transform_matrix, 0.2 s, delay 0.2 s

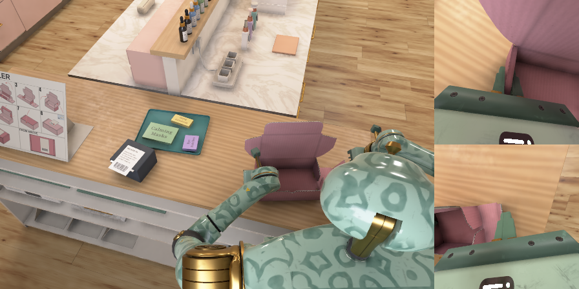R 546 -233 67, 34 22 -91, 7 -98 -21, 0. L 542 88 24, 64 1 -77, 0 -100 -1, 9. Base. Camera -142 220 1007, 64 1 -76, -1 -100 -2
right matrix: 0.937 0.074 0.342 0.546 -0.003 -0.976 0.218 -0.233 0.350 -0.206 -0.914 0.067; gripper: 0.000
left matrix: 0.772 0.001 0.635 0.542 -0.004 -1.000 0.006 0.088 0.635 -0.007 -0.772 0.024; gripper: 0.009
base: 0.000 0.000 0.000

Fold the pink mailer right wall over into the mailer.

right matrix: 0.941 0.111 0.321 0.548 -0.003 -0.942 0.337 -0.213 0.339 -0.318 -0.885 0.021
left matrix: 0.768 0.000 0.641 0.544 -0.005 -1.000 0.005 0.087 0.641 -0.007 -0.768 0.011; gripper: 0.000
base: 0.000 0.000 0.002
